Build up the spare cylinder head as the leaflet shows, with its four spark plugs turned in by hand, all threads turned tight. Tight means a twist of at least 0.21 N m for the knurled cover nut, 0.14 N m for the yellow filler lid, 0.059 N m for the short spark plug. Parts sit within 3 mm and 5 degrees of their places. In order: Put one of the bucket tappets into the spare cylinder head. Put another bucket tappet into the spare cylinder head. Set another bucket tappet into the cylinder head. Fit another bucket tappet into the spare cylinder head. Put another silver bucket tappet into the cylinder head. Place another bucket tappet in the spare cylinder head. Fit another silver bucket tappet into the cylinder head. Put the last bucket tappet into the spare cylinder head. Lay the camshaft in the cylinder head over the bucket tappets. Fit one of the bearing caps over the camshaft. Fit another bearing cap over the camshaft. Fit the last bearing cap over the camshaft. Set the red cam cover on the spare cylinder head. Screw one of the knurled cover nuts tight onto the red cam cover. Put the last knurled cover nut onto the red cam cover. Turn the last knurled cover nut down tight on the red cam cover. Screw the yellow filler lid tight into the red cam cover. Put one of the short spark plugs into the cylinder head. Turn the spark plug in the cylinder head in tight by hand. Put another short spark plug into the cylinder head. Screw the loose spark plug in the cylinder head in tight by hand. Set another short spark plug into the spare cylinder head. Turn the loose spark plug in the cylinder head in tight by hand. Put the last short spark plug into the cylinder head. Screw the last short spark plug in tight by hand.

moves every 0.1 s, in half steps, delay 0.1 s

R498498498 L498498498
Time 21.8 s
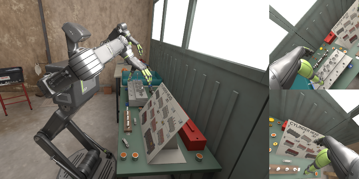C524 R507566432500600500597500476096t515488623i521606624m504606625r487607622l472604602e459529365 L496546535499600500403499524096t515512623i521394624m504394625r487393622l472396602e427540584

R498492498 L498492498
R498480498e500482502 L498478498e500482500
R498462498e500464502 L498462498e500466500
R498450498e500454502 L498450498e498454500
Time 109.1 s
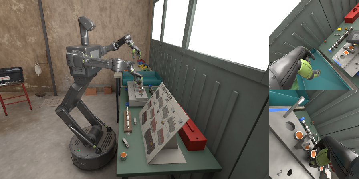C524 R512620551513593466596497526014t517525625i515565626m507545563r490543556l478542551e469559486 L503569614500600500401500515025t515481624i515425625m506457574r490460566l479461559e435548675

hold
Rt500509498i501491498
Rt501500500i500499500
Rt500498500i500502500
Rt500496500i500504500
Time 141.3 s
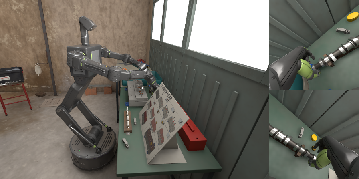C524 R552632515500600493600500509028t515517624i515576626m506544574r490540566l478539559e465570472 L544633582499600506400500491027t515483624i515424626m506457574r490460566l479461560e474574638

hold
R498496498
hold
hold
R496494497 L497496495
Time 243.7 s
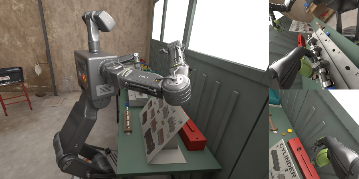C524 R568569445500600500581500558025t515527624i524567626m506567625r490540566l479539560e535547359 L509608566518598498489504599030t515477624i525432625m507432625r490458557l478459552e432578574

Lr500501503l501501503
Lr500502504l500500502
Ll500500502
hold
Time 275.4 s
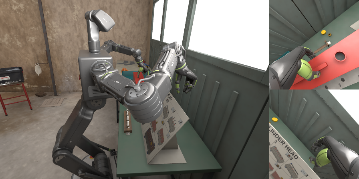C524 R561569408500600500594500534025t515527624i524567626m506567625r490540566l479539560e506547335 L516600546476597496403476491048t514486624i523423625m506423625r490457556l478458551e437537582

L498504499
L498502499
L498502499t504468493
L498502499
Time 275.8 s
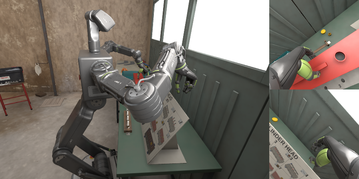C524 R561569408500600500594500534025t515527624i524567626m506567625r490540566l479539560e506547335 L516603546476597496403476491048t514486624i524423625m506423625r490457556l478458551e438538582

L498504499
L498504499
L497504500
L497502500
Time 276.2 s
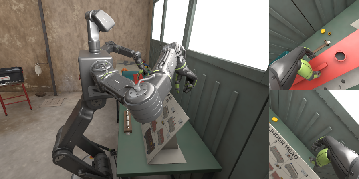C524 R561569408500600500594500534025t515527624i524567626m506567625r490540566l479539560e506547335 L516605546476597496403476491048t515486625i524423625m506423625r490457556l478458551e438539583

L497504498
hold
L497494500
hold
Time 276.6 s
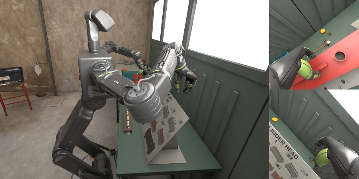C524 R561569408500600500594500534025t515527624i524567626m506567625r490540566l479539560e506547335 L516606545476597496404475491048t515486625i524423625m506423625r490457556l478458551e439539583

hold
hold
hold
hold
L497498498500500500500t502475495i499513498m500513496
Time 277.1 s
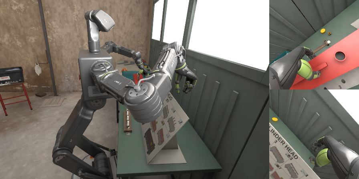C524 R561569408500600500594500534025t515527624i524567626m506567625r490540566l479539560e506547335 L516605546476597496403476491048t515486625i524423625m506423625r490457556l478458551e438539583

Lt501491499i500504499m500505499
Lt500501500i500499500m500499500
Lt500503500i500497500m500497500
Lt500505500i500495500m500495500
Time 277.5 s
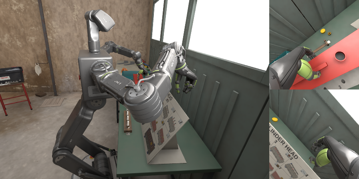C524 R561569408500600500594500534025t515527624i524567626m506567625r490540566l479539560e506547335 L516605545476597496403476491051t515488625i524422625m506421626r490457556l478458551e438539583

Lt500511499i500488500m500488499r500502504l501502502
Lt500508500i500490500m500491500l500502505
Lt500504500i500495500m500495500r500502507l500501504
Lt500499500r500500504l500501503
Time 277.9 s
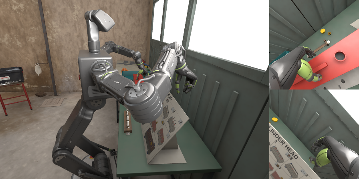C524 R561569408500600500594500534025t515527624i524567626m506567625r490540566l479539560e506547335 L516605545476597496403476491069t515496624i524412625m506412625r490459559l479460553e438539583

Lr500500502
L498494499r500500502l500500502
L505474494501498498500l501500502
L518454486501494496500r500500502
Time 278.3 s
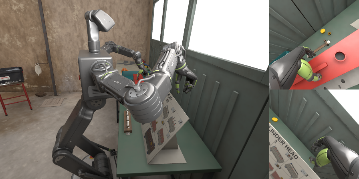C524 R561569408500600500594500534025t515527624i524567626m506567625r490540566l479539560e506547335 L516605545476597496403476490068t514495624i524412625m506411625r490459563l478461557e438539583

L543462465502486494500r500500502l501500502
L566482447500478493500
L578494438502476491500e596472464
L580498439503474490500r500501501l500500501
